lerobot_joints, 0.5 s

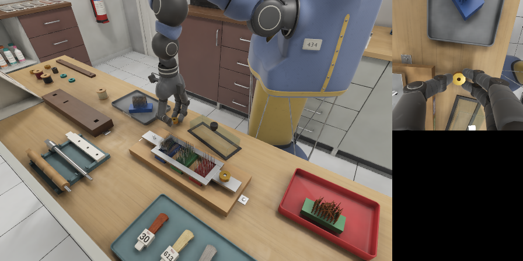R joints 13 118 -21 132 -67 17 -19, 425 -593 32, 0 1 -100, -83 56 1, 18, tips 0 -21 175, 15 20 177, -15 20 178. Torso joints 497. Base. Camera 1036 -486 512, -75 -3 -66, -3 100 -1
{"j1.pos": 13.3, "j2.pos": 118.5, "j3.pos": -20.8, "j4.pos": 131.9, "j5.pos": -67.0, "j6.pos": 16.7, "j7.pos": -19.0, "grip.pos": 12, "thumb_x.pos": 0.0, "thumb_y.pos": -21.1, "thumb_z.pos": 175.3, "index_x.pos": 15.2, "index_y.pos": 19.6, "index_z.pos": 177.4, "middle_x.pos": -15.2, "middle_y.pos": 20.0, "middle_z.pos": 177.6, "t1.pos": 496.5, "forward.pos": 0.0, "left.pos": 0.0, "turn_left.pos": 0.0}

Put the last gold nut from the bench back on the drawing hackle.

{"j1.pos": 12.1, "j2.pos": 122.7, "j3.pos": -15.0, "j4.pos": 128.4, "j5.pos": -68.6, "j6.pos": 24.1, "j7.pos": -37.6, "grip.pos": 2, "thumb_x.pos": 0.0, "thumb_y.pos": -5.2, "thumb_z.pos": 168.9, "index_x.pos": 15.2, "index_y.pos": 6.0, "index_z.pos": 172.5, "middle_x.pos": -15.2, "middle_y.pos": 5.9, "middle_z.pos": 172.3, "t1.pos": 496.5, "forward.pos": 0.0, "left.pos": 0.0, "turn_left.pos": 0.0}
